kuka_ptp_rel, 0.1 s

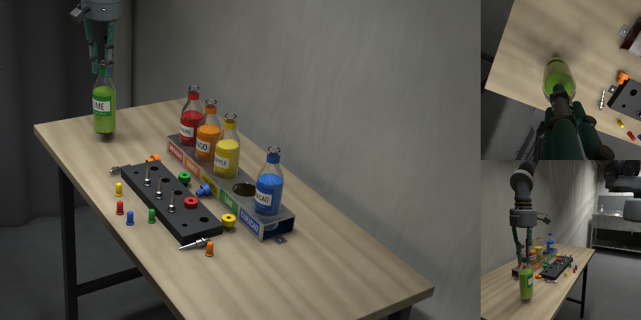R joints -35 2 52 105 -6 26 -42, 499 300 201, 1 1 -100, 93 -36 0, 25. Torso joints 933. Camera -137 -1221 883, 51 71 -49, 84 -54 9

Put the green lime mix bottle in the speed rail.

PTP_REL {A1 1.99, A2 0.82, A3 -1.32, A4 2.85, A5 1.07, A6 -2.13, A7 -1.43}
GRIP(15.5)
